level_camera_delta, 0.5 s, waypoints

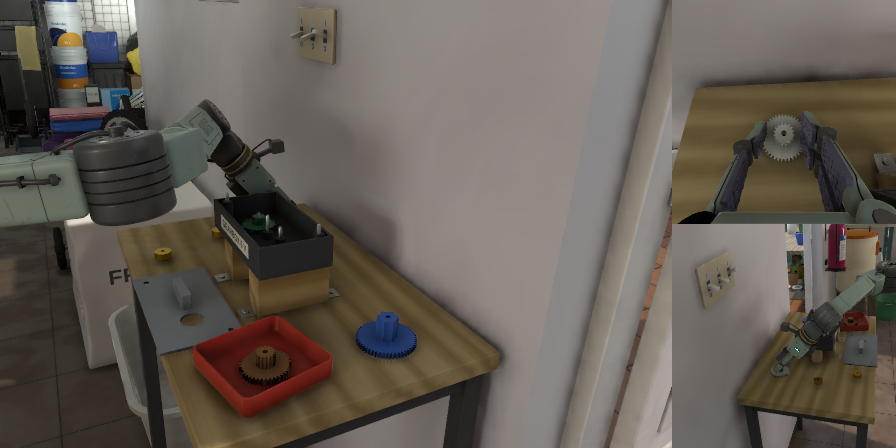R -78 396 1006, 59 76 26, 40 0 -92, 43. Camera 1214, 1 38 93, 100 -3 0

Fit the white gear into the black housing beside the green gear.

R500500500500500500475
